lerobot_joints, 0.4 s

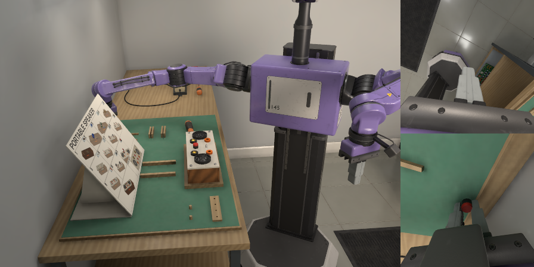R joints 121 100 58 56 -72 -101 -70, 266 -814 30, -9 -15 -98, 87 -50 0, 19. L joints 153 52 31 118 -35 -87 -64, 437 262 154, 0 0 -100, 74 -67 0, 0. Torso joints 690. Base. Camera 1363 276 732, -78 -43 -45, -46 89 -4
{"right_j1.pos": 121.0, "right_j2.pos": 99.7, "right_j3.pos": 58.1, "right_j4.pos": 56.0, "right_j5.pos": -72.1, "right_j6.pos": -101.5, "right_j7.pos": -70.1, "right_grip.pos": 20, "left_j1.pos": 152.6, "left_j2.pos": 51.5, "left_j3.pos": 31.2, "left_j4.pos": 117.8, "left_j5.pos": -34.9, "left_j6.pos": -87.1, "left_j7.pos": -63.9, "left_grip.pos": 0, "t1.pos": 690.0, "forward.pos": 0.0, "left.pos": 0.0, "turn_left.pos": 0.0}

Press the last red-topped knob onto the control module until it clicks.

{"right_j1.pos": 121.4, "right_j2.pos": 103.4, "right_j3.pos": 65.1, "right_j4.pos": 64.1, "right_j5.pos": -72.5, "right_j6.pos": -111.1, "right_j7.pos": -59.2, "right_grip.pos": 10, "left_j1.pos": 152.7, "left_j2.pos": 51.6, "left_j3.pos": 31.2, "left_j4.pos": 117.8, "left_j5.pos": -34.9, "left_j6.pos": -87.1, "left_j7.pos": -63.9, "left_grip.pos": 0, "t1.pos": 689.9, "forward.pos": 0.0, "left.pos": 0.0, "turn_left.pos": 0.0}
